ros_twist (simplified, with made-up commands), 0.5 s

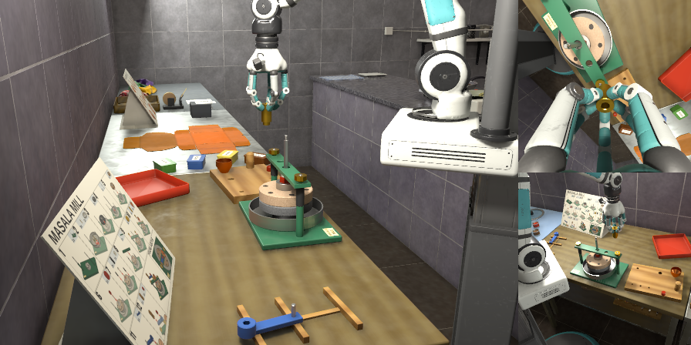R 491 71 1155, 1 -1 -100, 69 -72 1, 22, tips 0 -18 146, 18 -6 146, 12 16 145, -11 16 146, -17 -5 146. Base. Camera 12 1288 1375, 37 -88 -30, -93 -38 -1

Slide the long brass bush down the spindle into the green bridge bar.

twist: {linear: {x: -0.140, y: 0.116, z: 0.045}, angular: {x: 0.00, y: 0.00, z: 0.00}}
gripper: {position: 0.007}
thumb: {thumb_x: 0.000, thumb_y: 0.000, thumb_z: 0.000}
index: {index_x: 0.000, index_y: 0.000, index_z: 0.000}
middle: {middle_x: 0.000, middle_y: 0.000, middle_z: 0.000}
ring: {ring_x: 0.000, ring_y: 0.000, ring_z: 0.000}
little: {little_x: 0.000, little_y: 0.000, little_z: 0.000}
cmd_vel: {linear: {x: 0.000, y: 0.000}, angular: {z: 0.000}}
